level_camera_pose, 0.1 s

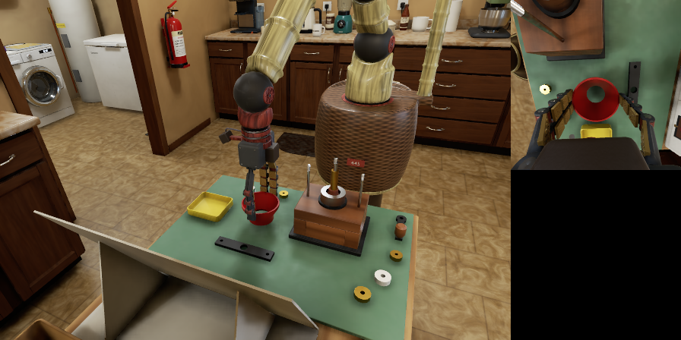R -12 480 654, 1 100 0, -42 1 -91, 92. Camera 1399, -3 51 86, 100 5 0
R497620414501600500458501409092

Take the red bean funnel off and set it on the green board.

R497625414500600500458500409107
